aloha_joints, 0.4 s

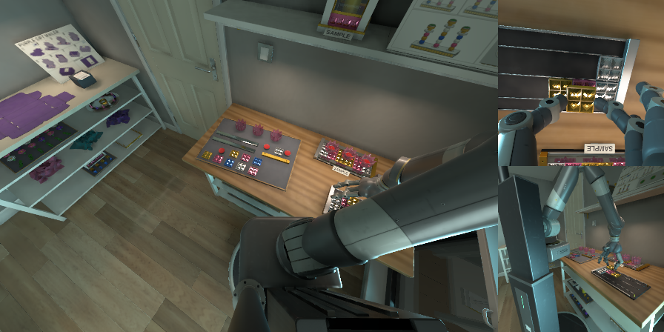R joints 77 28 21 126 -22 35 -119, 289 -342 75, 3 6 -100, 44 89 7, 42, tips 0 -34 176, 30 95 177, 0 31 178, -30 95 176. Torso joints 770. Camera 9 157 825, 53 0 -85, 1 -100 0
[1.348, 0.496, 0.369, 2.204, -0.390, 0.608, -2.078, 0.27, 0.000, -0.034, 0.176, 0.030, 0.095, 0.177, 0.000, 0.031, 0.178, -0.030, 0.095, 0.176, 0.770]

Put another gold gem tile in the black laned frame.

[1.492, 0.584, 0.354, 2.036, -0.415, 0.713, -2.279, 0.18, 0.000, -0.021, 0.173, 0.030, 0.094, 0.177, 0.000, 0.012, 0.173, -0.030, 0.095, 0.176, 0.770]
